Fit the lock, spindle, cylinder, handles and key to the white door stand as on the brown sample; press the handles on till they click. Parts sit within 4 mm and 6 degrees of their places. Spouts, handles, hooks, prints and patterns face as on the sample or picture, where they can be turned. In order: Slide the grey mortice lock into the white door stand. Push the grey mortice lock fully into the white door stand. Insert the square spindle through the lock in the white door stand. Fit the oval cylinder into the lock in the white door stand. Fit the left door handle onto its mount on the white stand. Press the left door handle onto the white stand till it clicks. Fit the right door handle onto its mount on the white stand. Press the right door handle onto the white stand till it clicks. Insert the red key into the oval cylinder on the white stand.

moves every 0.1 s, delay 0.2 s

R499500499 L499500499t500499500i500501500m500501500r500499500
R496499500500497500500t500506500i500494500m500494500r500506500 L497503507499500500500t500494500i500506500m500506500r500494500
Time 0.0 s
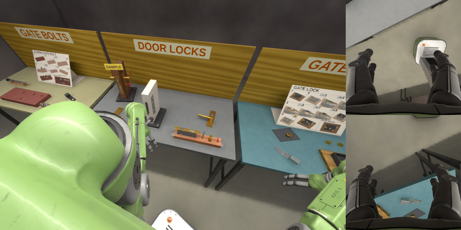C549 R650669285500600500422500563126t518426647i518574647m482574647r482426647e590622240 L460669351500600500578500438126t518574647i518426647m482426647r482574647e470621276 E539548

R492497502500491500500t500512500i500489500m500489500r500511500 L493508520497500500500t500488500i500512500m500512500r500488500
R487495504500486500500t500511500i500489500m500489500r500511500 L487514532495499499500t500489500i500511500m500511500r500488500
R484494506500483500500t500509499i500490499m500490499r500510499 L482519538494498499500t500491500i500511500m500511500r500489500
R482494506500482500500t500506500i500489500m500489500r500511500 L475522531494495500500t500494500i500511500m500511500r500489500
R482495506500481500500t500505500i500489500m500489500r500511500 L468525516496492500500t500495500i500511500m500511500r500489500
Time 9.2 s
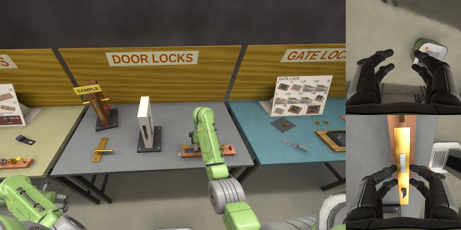C545 R536668355501600500505500400024t518481646i518520646m482520646r482479646e545624281 L363694283512599494595491529042t518529647i518471647m482471647r482529647e424626252 E497545

Rt500505500i500495500m500495500r500505500
Rt500505500i500495500m500495500r500505500
Rt500499500i500499500m500499500r500505500
Rt500502499i500498499m500498499r500501499
Rt500519491i500474487m500475487r500524488
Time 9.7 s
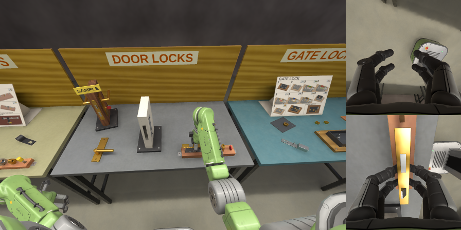C545 R536668355500600500505500400012t518487647i518515647m482515647r482486647e545624281 L363694283512599494595491529042t518529647i518471647m482471647r482529647e424626252 E497545

Rt500534479i500455468m500455468r500543469
Rt500542467i500446450m500447450r500552451
Rm500448452
Rt500540469r500551453
Rm500448452r500550454
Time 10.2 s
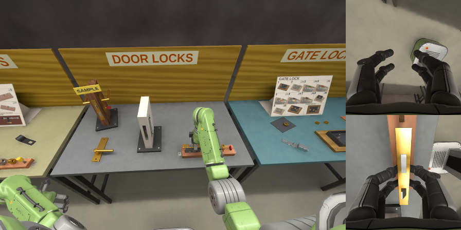C545 R536668355501600500505500400008t518489645i518513646m482512645r482489645e545624281 L363694283512599494595491529042t518529647i518471647m482471647r482529647e424626252 E497545

hold
hold
R501498500
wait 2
R500498499
hold
R500491499
R500479499
R500472499501502501500
R499474499504504502500
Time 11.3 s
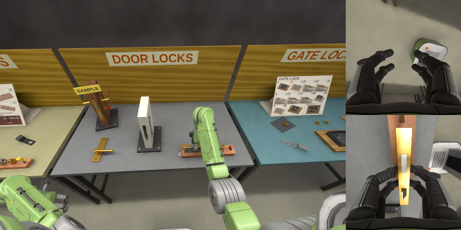C545 R536667355501600500505500400008t519490645i518513646m482512646r482489645e545623281 L363694283512599494595491529042t518529647i518471647m482471647r482529647e424626252 E497545

R496477497507508504500
R490483494510511505500
R483487492512513506500
R477491490512513507500
R474492489512513508500
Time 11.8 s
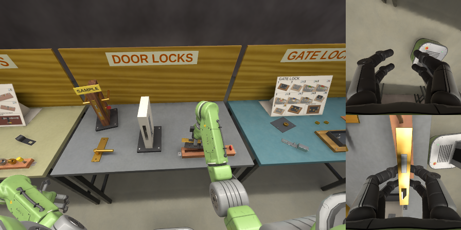C545 R533655354496599510494509401008t519490645i518513646m482512646r482489645e546622277 L363694283512599494595491529042t518529647i518471647m482471647r482529647e424626252 E497545

R473493488512512509500
R474493488512512509500
R473493487512512509500
R473494486512512510500
R472494486512512510500
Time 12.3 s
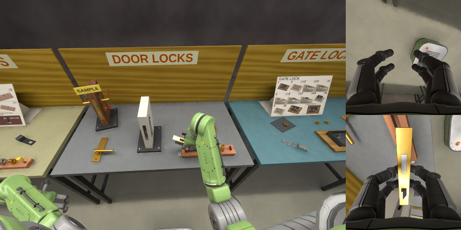C545 R520651350487593533469528409007t519490645i518513646m482512646r482489645e545633265 L363694283512599494595491529042t518529647i518471647m482471647r482529647e424626252 E497545

R473494485511512511500
R473494485511512511500
R474494485512511511500
R474494485512511511500
R475495485512511511500
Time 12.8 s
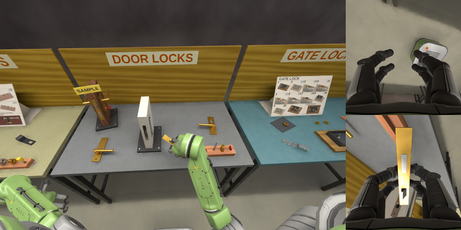C545 R503647343481579558442539428007t519490645i518513646m482512646r482489645e547641249 L363694283512599494595491529042t518529647i518471647m482471647r482529647e424626252 E497545

R476495486512510511500
R477496487512510512500
R477497488513510513500
R477498489513509512500
R478499490513508512500
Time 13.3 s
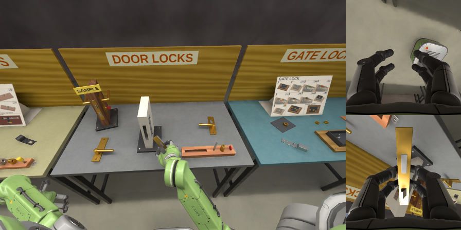C545 R491645337480563575425539447007t519490645i518513646m482512646r482489645e551644243 L363694283512599494595491529042t518529647i518471647m482471647r482529647e424626252 E497545

R478500491512508513500
R479501493512508513500
R479501495513507513500t500539471i500447450m500448451r500550455
R479502497513507513500
R479502500513507513500
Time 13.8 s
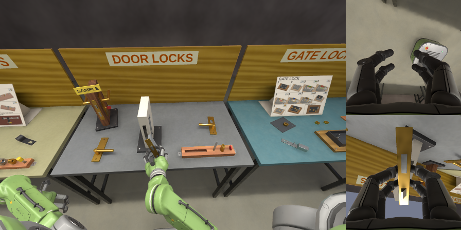C545 R478644333483537591409529471007t519490645i518513646m482512646r482489645e554646242 L363694283512599494595491529042t518529647i518471647m482471647r482529647e424626252 E497545

R480503504513506513500
R482503508513506513500
R485502511513506513500
R490502512512506512500
R495502512510505510500
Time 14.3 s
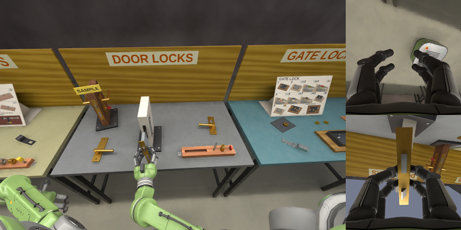C545 R468645334488514598402514486007t519490645i518513646m482512645r482489645e547647245 L363694283512599494595491529042t518529647i518471647m482471647r482529647e425626252 E497545

R499500508507503507500
R501499503
R501499500
hold
hold
